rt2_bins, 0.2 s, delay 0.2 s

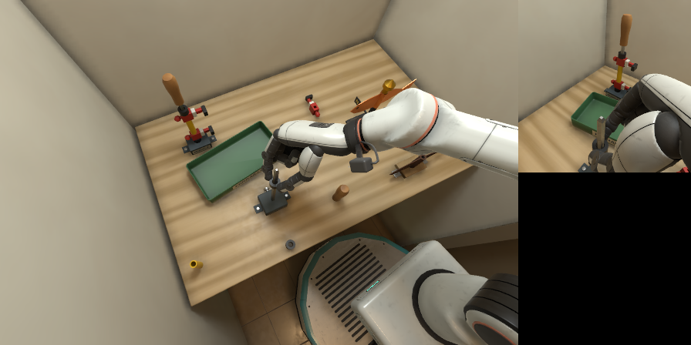R 526 193 181, -10 51 -85, 98 18 0, 7, tips 22 47 175, 23 86 177, 9 64 89, -14 60 80, -31 60 72. Base. Camera 376 336 711, 32 -21 -92, -57 -82 -1

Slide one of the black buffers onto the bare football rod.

0 128 128 99 128 128 128 255 128 128 128 128 128 128 128 128 128 128 128 128 128 128 128 128 128 128
